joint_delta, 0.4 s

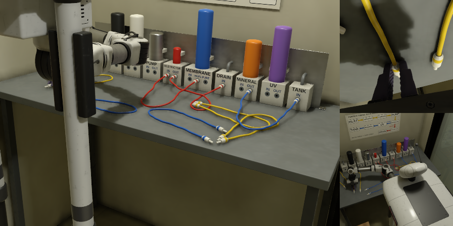R joints -1 84 -86 80 113 -92 -87, 584 410 16, -49 10 -87, -19 -98 0, 12. Torso joints 590. Base. Camera -470 -717 479, 81 46 -36, 51 -86 4

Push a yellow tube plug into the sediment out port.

R532537543524527493593488 T498 B500500500
